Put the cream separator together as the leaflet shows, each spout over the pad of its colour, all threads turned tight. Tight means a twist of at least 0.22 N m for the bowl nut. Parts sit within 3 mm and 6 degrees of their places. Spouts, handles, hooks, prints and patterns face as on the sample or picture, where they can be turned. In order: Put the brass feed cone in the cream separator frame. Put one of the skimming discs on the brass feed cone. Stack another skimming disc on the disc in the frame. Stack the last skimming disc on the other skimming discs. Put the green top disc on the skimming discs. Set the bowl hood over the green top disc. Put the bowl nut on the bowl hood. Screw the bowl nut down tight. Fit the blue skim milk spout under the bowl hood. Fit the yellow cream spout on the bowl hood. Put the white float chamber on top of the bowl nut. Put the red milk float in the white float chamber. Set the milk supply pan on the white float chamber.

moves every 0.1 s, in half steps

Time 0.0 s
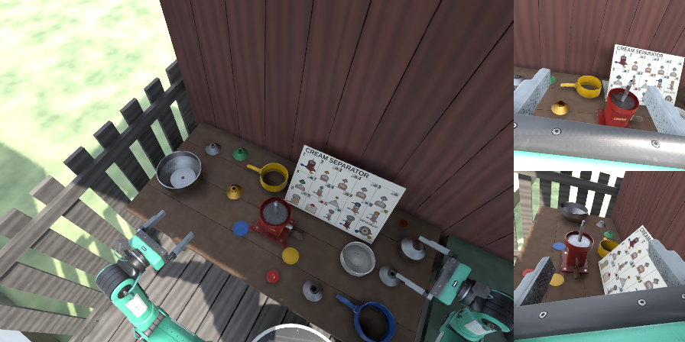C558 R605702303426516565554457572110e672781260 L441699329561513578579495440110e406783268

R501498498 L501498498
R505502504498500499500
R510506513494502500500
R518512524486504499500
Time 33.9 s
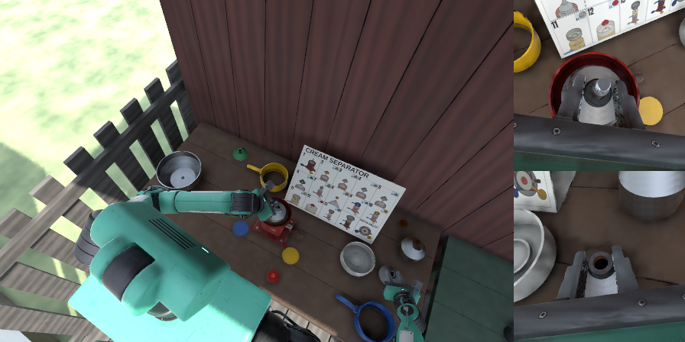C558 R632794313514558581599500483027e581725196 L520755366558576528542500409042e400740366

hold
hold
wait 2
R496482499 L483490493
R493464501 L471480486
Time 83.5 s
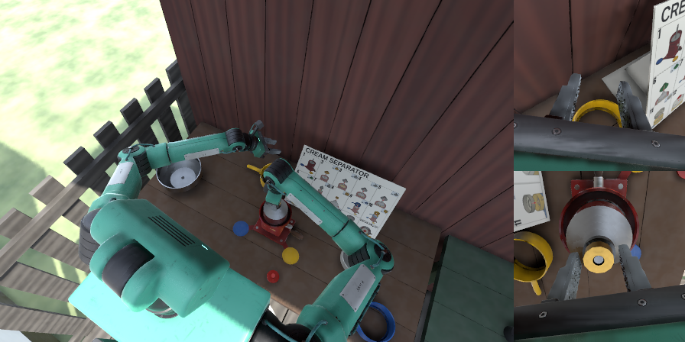C558 R517746365500600499465500406044e581708302 L522748433578557525531500405043e390709391

R501496498500408500500
R501498498500396500500
R501498498500394500500
R499498497500394500500
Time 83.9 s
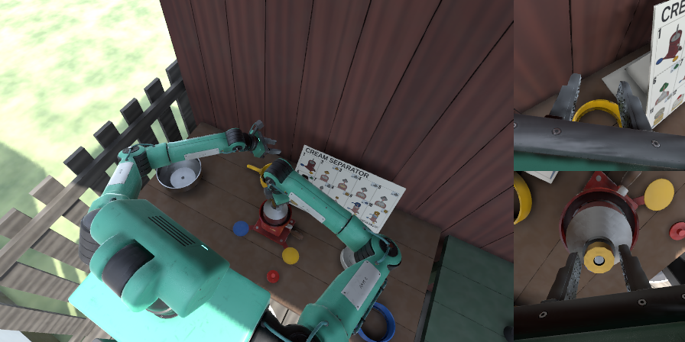C558 R517746365500600500543500409044e584701303 L522748433578557525531500405043e390709391

R499498497500394500500
R501498498500394500500
R501498498498396499500
R501498498498396499500
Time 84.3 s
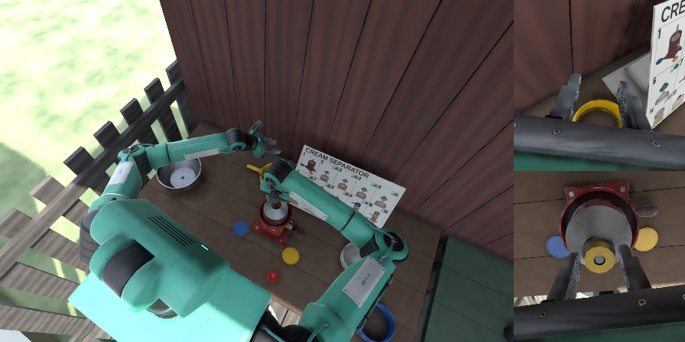C558 R517746365500600500595500467044e586695305 L522748433578557525531500405043e390709391

R501498498498394499500
R501498498500394500500
R500498496500394500500
R500498496498394499500
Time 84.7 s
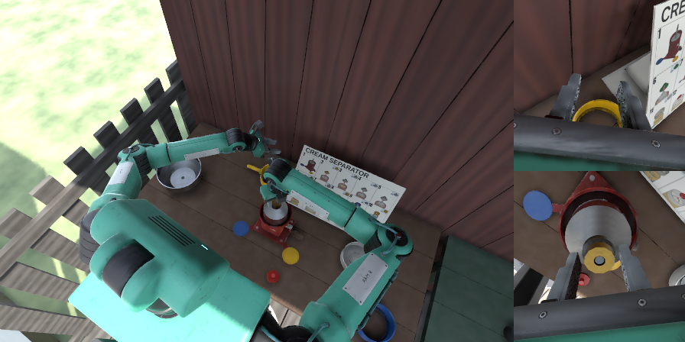C558 R517746365500600500589500546044e588689306 L522748433578557525531500405043e390709391

R501496498498394499500
R501498498497394501500
R501498498500394500500
R501498498500394500500
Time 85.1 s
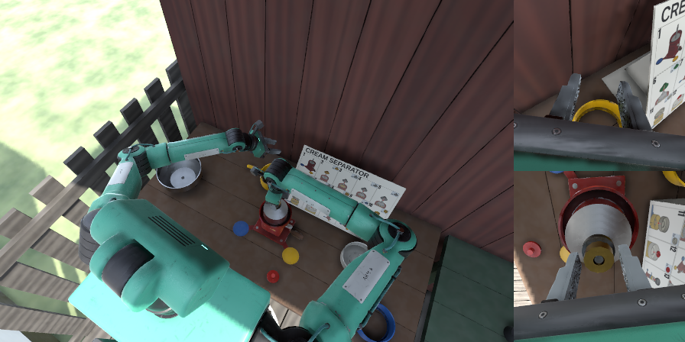C558 R517746365500600500538500592044e588684307 L522748433578557525531500405043e390709391

R501498498498396499500
R499498497498396499500
R499498497498394499500
R501498498498394499500
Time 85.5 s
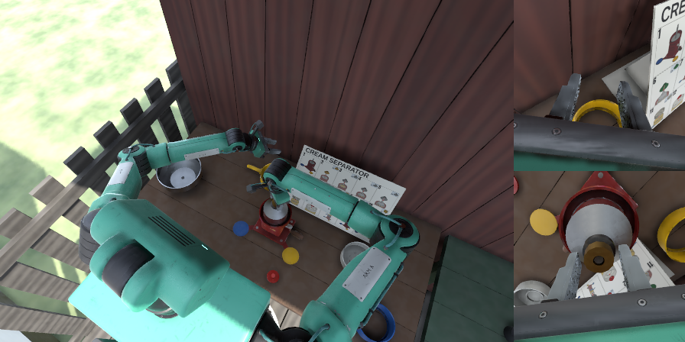C558 R517746365500600500452500587044e589680308 L522748433578557525531500405043e390709391

R501498496498394499500
R501498498498394499500
R501498498498394499500
R499498497498394499500
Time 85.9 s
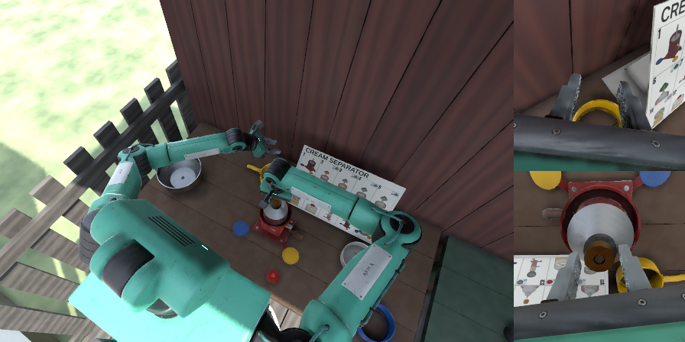C558 R517746365500600500403500526044e589676309 L522748433578557525531500405043e390709391

R499498497498394499500
R501498496498394499500
R501498498500402500500
R499498497500440500500
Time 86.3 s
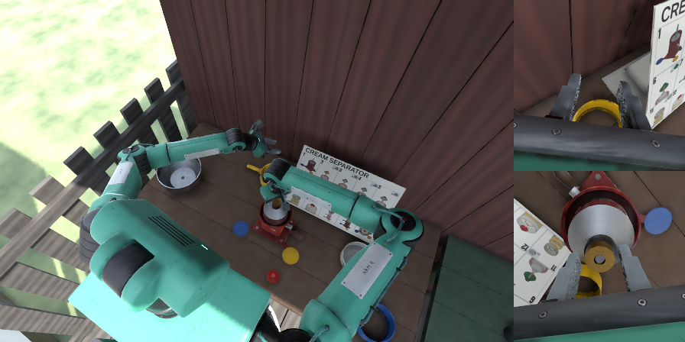C558 R517746365500600500409500458044e589673310 L522748433578557525531500405043e390709391

R501498496500478500500
hold
R501498498
R499498497500502500483
